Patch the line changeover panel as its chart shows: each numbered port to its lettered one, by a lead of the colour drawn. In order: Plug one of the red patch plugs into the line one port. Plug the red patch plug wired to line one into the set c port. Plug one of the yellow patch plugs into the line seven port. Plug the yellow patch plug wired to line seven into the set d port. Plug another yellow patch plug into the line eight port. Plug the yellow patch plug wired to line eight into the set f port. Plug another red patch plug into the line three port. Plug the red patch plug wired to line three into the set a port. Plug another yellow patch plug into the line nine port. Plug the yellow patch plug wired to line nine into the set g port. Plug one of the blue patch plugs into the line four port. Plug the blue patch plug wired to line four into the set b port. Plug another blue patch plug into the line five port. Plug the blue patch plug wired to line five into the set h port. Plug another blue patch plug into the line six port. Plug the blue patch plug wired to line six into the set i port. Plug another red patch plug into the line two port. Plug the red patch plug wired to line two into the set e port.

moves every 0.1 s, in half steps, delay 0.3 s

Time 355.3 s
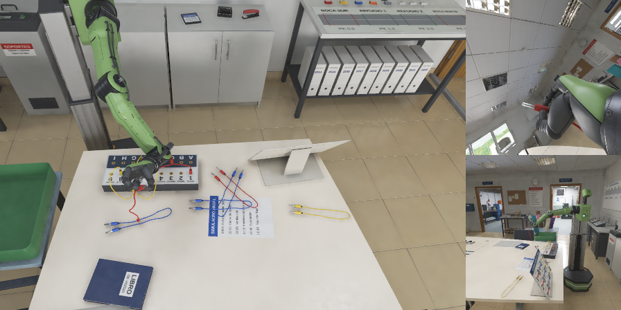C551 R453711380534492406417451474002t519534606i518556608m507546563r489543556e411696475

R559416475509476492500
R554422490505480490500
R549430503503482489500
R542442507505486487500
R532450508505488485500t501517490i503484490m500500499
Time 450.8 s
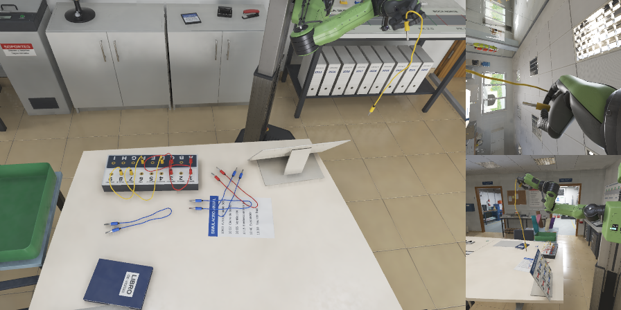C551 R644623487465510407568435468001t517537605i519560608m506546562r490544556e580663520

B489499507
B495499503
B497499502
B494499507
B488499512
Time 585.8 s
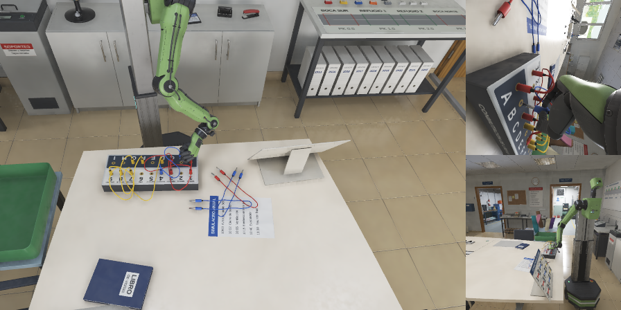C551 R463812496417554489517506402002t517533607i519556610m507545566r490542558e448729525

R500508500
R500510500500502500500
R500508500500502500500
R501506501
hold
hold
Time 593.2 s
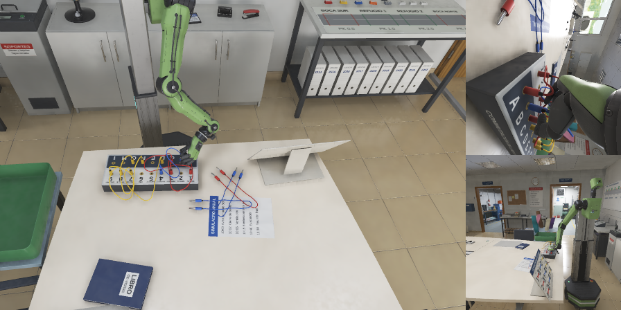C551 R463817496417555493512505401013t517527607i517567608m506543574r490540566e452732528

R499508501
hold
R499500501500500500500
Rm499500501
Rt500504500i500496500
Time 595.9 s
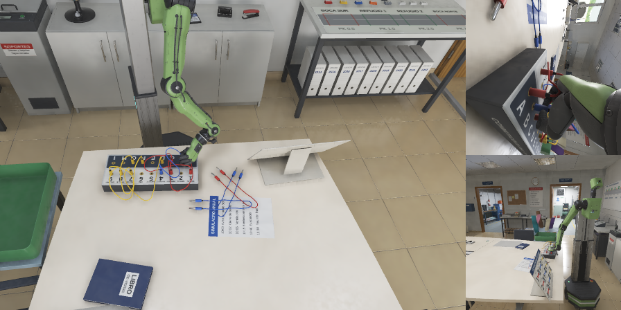C551 R462820496417556497504500400001t518534606i519556608m506544565r490541557e455734530

R499518501501504499500
R499516501501504499500
R499514501
R497516500
hold
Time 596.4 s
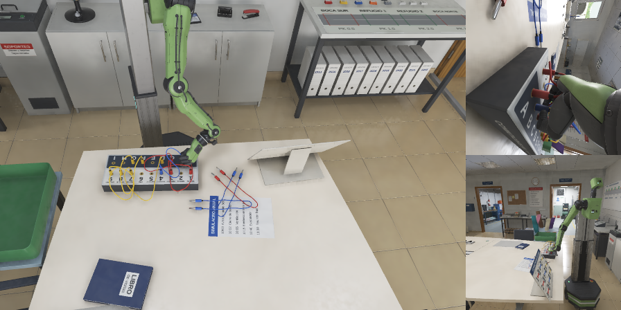C551 R462822496417555499501499400001t517535605i518556608m506544563r490542556e458735532

R497514500503500500500
R497512500
hold
Rt505519490m500501500r500501500
Rt504513494i503485490m500500502r500500502
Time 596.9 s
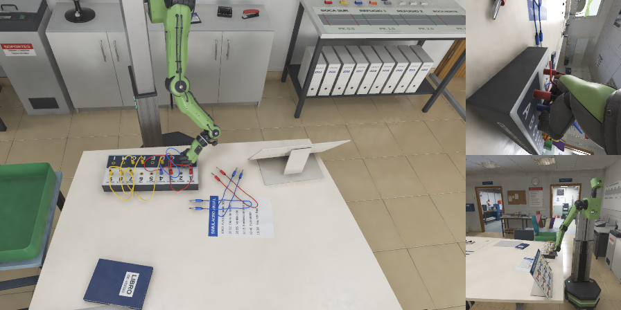C551 R462823496417556500499498400000t515535605i518557608m506544563r490542556e460736533

R497510500t504502500i501499497m500500506r500499505
R497508500t503493502i499509499m500497508r500496508
Rt503492502i498510500m500499508r500498508
R497500497t502491502i498509501m500500507r500499507
R496498501t500497500i499503500m500502506r500501506
R493498501m499502505
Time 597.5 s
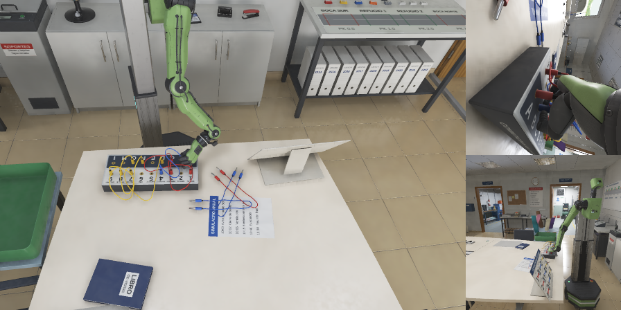C551 R462824496417556500499499400006t517532606i518562607m507543569r490540562e459736533

R493496498i500499500m499501504
R493482498497498503500t500501500m499501504r500501501
R496462498496496504500
R508432500491492505500i500499500r500501500
R524408502489488505500m501500500r500500498
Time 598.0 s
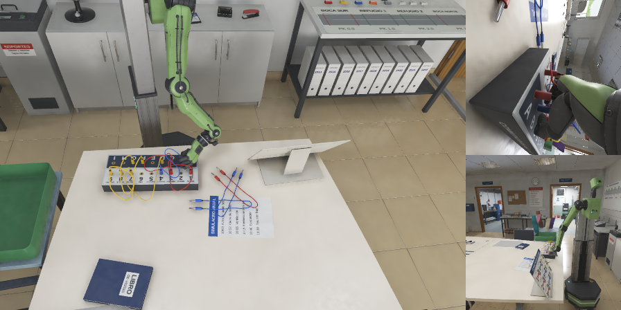C551 R462822496417555500500499400014t517527606i517567608m506544574r490540568e459736533

R528406504490486501500m501500499
R527418502494482497500m500500498r500499498
R520442501499482496500
R513466502500486494500
R507484502502492496500
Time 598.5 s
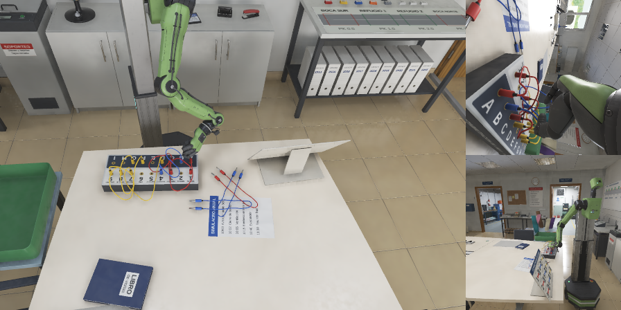C551 R467802496416553486511491401013t517527607i517567608m506544576r490541567e450729523

hold
R500500500
hold
R502500496500500500500
R513494482499494499500
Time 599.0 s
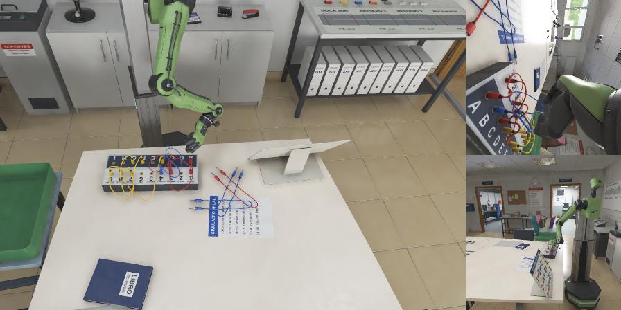C551 R469795496420556479519491402013t517528607i517567608m506544574r490540566e447723517

R531486463499488499500
R554478444497482497500
R576474432499476493500
R595478435502472484500
R608486445505470476500
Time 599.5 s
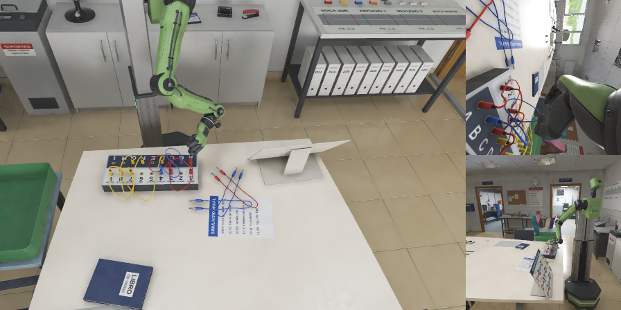C551 R474793490422556474525490404013t517528607i517567608m506544574r490540566e449721515

R616496457508470465500
R614506467513470458500
R594532483521474453500
R568556494531478451500
R537568504538480456500
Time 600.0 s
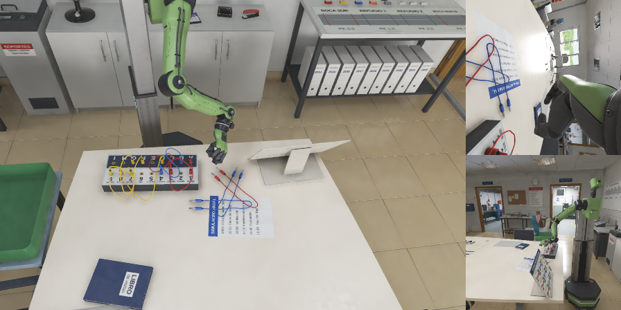C551 R503790474445573458547485413013t517528607i517567608m506544574r490540566e459713507

R515566510541482462500
R508554512541482465500
R512538510541480467500
R517518506541478470500
R518502505539474474500
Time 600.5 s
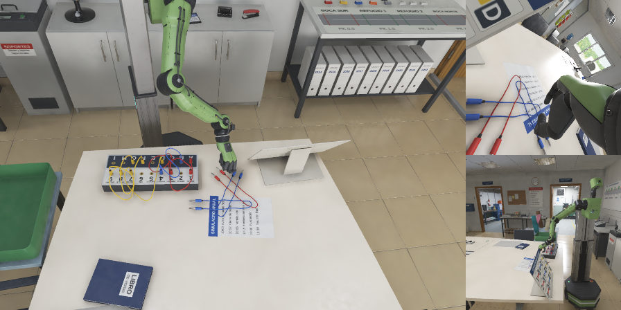C551 R518806475486597479558491419013t517528607i517567608m506544574r490540566e458710505

R517486503537472479500
R514474503536470480500
R511462503534468484500
R507452504533466485500
R503446506530468488500
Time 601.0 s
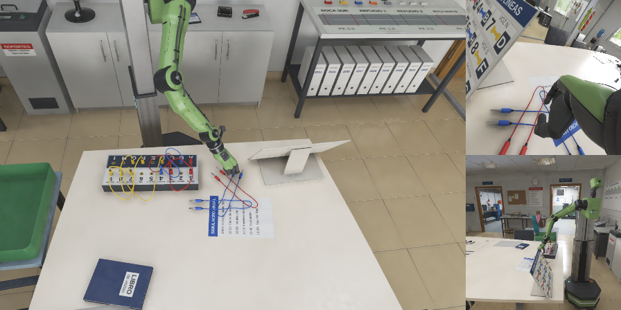C551 R523808478510598515575503434013t517528607i517567608m506544574r490540566e456704501

R497446506527472491500
R497454506521478494500
R494466505516484496500
R496482504
hold
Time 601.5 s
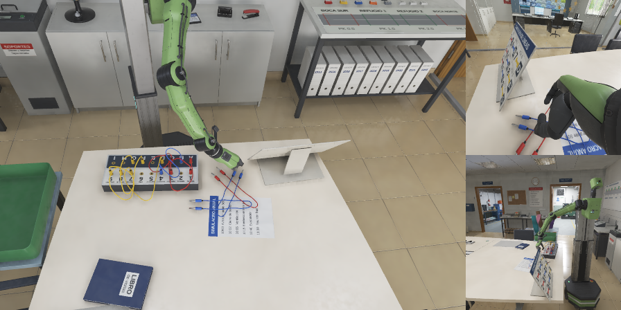C551 R524795480511589545591509460013t517528607i517567608m506544574r490540566e461696497

R501498501
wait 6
R501502501
R501512501e500514500
R499524501e500528500
R500538500e499538501
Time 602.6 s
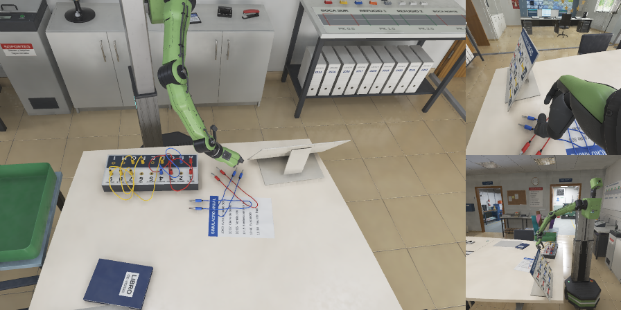C551 R524791480510586550593510465013t517528607i517567608m506544574r490540566e462694496

R501548499e497548503
R500554500e496554504
R500552500e497550503
R501546499501498501500e499546501
R501544499e500544500
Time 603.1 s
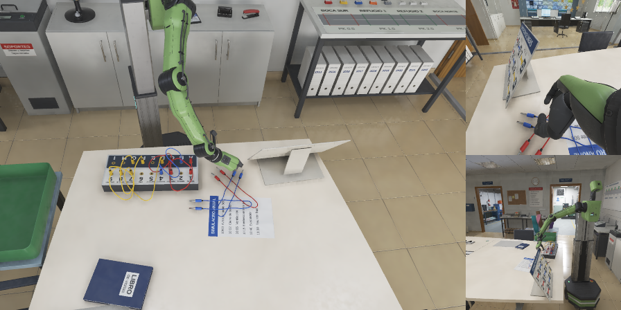C551 R524801481510586549593509465013t517528607i517567608m506544574r490540566e462702496

R501546499e499546501
R501548499e499546501
R501546499e499546501
R501546499e500546500
R501546499e500544500
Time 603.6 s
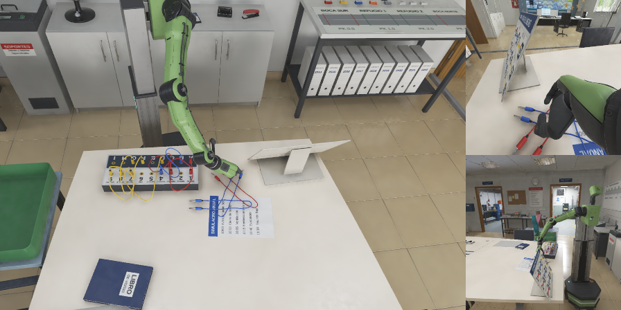C551 R524813481511587549593509465013t517528607i517567608m506544574r490540566e461715497

R501544499e500544500
R501534499e503538497
R501522499e503524497
hold
hold
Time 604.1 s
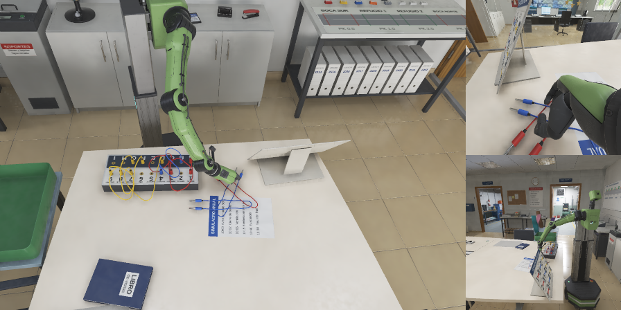C551 R524825481510586549593509465013t517528607i517567608m506544574r490540566e461728497

hold
hold
hold
R504514507494500497500
R508530517489502494500
R509540522488504493500
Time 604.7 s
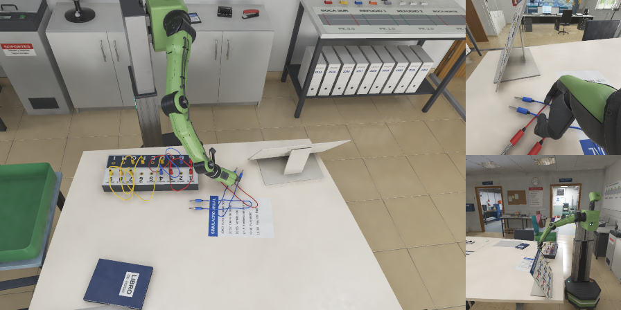C551 R524827481510586550593510465013t517528607i517567608m506544574r490540566e462730496

R512542522488504493500
R509538522489504494500
R509530522493504496500
R508516523
R508506523
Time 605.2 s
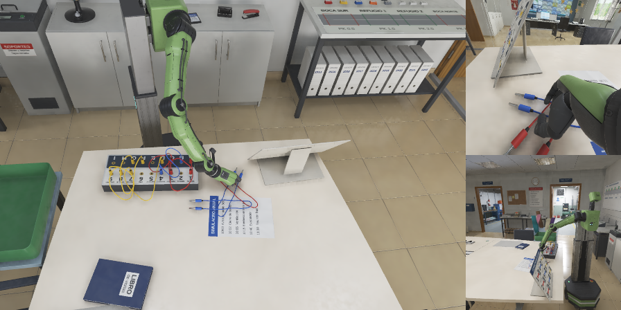C551 R526835484515590542593502463013t517528607i517567608m506544574r490540566e459737499

R508502523
R508500523501498501500
R506502519500500500500
R507504516
R502504511
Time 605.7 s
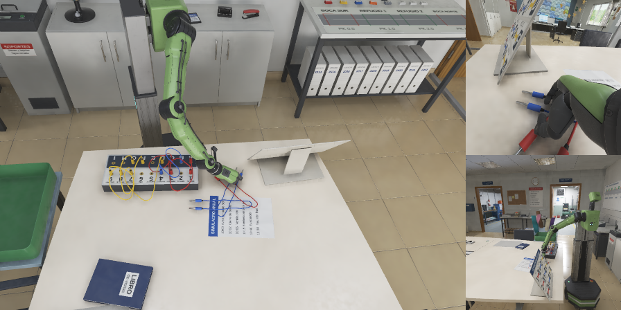C551 R529839490517590539592499461013t517528606i517567608m506544574r490540566e458741502

hold
hold
Rt500499500
hold
hold
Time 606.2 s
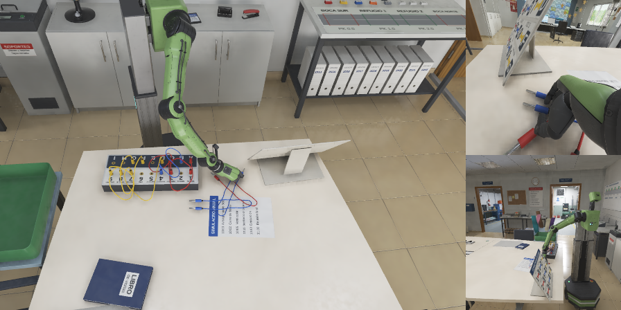C551 R530840493518590539592499461013t517528606i517567607m506544574r490540566e458742502

hold
Ri500501501
hold
hold
hold
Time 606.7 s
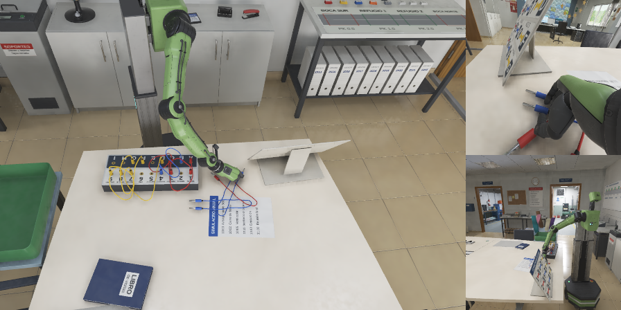C551 R530840493518590539592498461013t517527606i517566607m506544574r490540566e458742502

Ri499501502
hold
Rt500505500i500496501
Ri500495500
R496504504
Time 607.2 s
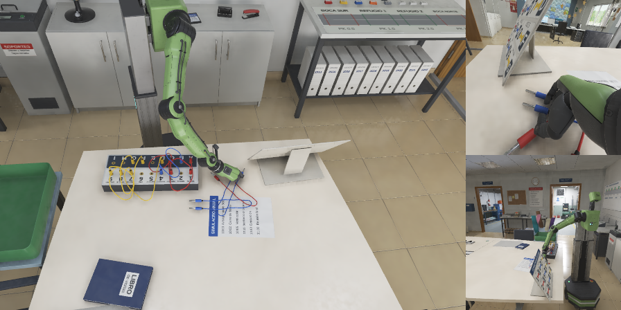C551 R530840493518590539592498461013t517527606i518566607m506544574r490540566e458742502

Ri501495500
R494506505t500502500
R494508505501500501500t500502500i500496500
R494510508501500501500t500503500i500496501
R494512508501500501500t500503500
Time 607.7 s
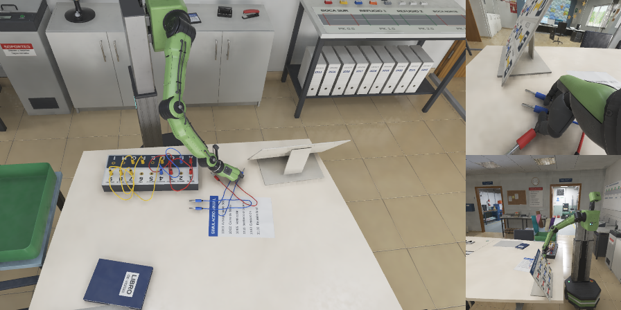C551 R531840493518590538592498461006t517532606i518563607m506544574r490540566e458742502

R493514510t500498500
R490514510501500504500t500500499i500501501
Rt500504498i500499500m500500498r500500498
Rt500505498i500498500m500500497r500500497
Rr500500497
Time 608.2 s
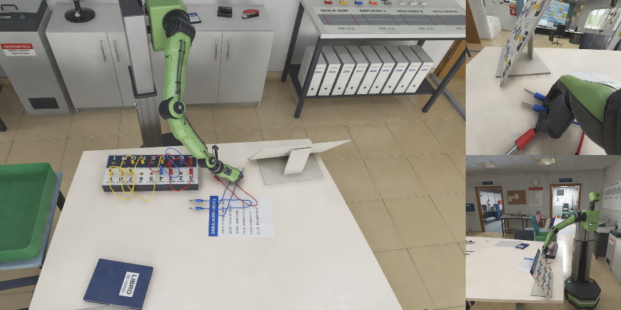C551 R531840492521590538592495461003t518533607i519558606m506544574r490540566e458744503

Rm500500497r500500497
R496504507m500500497r500500497
hold
R497504503500500500500i501496499m500500497r500500497
hold
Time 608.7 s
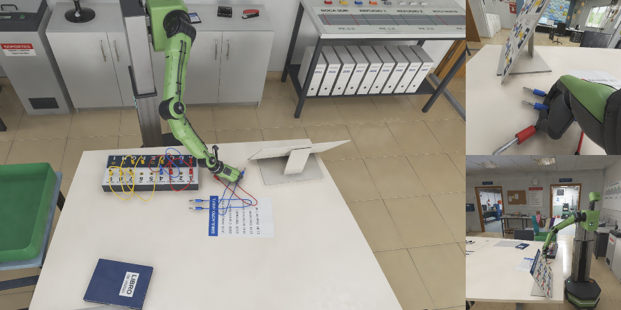C551 R531841493519591538592497461001t518535605i518559607m506544571r490540563e458744503

Rm500500497r500501497
hold
Rt500503499m500500497r500501498
hold
R497500503t500506498i500494498m500501499r500502499
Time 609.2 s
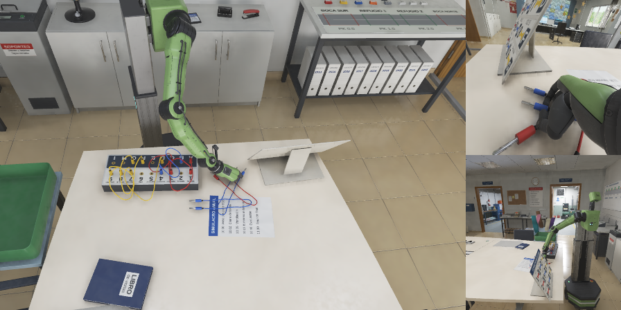C551 R530841493519591538592497461001t518535605i519559607m506544566r490540559e457743503

R499488501503498503500t501512494i502488494m500501501r500501501
R500472497503496506500t503519489i504482489r500501501
R506460489498494510500t502518490i503483490m500500499r500501500
R511460479493496512500t501514493i502486492r500501499
R520472462478502512500t501515492i503485491
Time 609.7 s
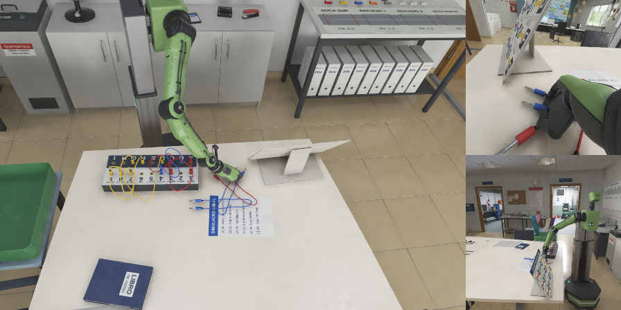C551 R530840493518590539592499461001t518535605i518559607m506545564r490543557e457742502

R523484446466506510500r500500499
R522486436459508509500
R519484430453510508500t502515491
R514480427450510508500
R507476428450510511500
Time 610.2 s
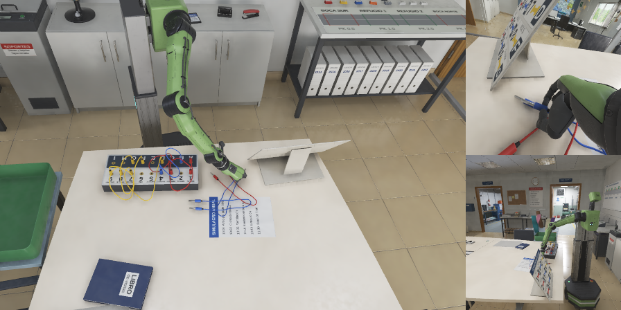C551 R534832485508596525592502461001t518536606i519558608m506545563r490544556e464729496

R499470429451512513500
R494466432451512513500t502517490i503483490
R491460435453512514500t503518489i504482489
R488454435453512514500t503519488i504482488
R486446439454514516500
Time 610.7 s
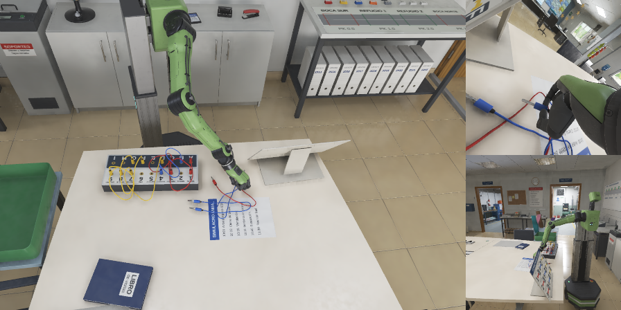C551 R536826463499598480588492454001t518536606i518558608m506545563r490543556e469725495

R486440444454514516500t502520487i504481487
R486436447456514517500
R487432451457516516500
R487428457460516513500
R486424461461516514500
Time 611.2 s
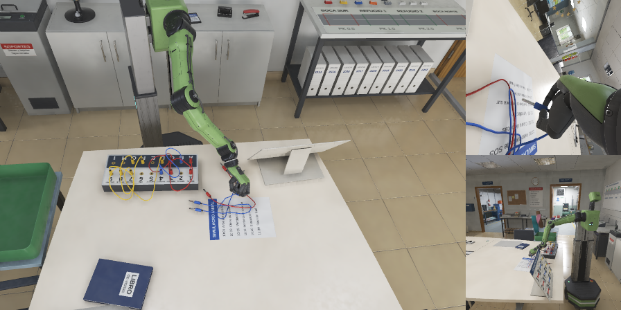C551 R532813444482579442584482449000t518536606i518558608m506545563r490543556e472722494

R487420466463518513500
R488418470464520512500
R489418474466520510500
R491416478467520509500
R492414483469520507500
